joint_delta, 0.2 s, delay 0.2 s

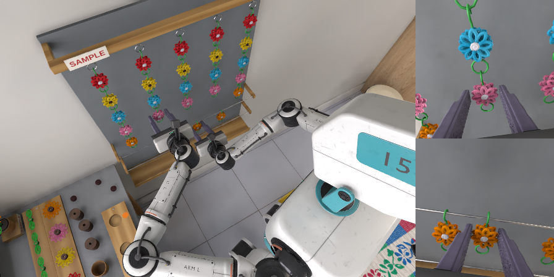R joints 69 5 -108 79 4 -86 -68, 636 -43 138, 90 -23 -37, -25 -97 0, 45. L joints 86 42 -90 108 23 -55 -104, 666 107 346, 90 -23 -38, -24 -97 0, 52. Torso joints 322. Base. Camera 144 354 1190, 34 -33 -88, -69 -73 0

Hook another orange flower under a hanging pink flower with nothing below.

R506504499555505450503498 L498544503578492468513500 B500500500
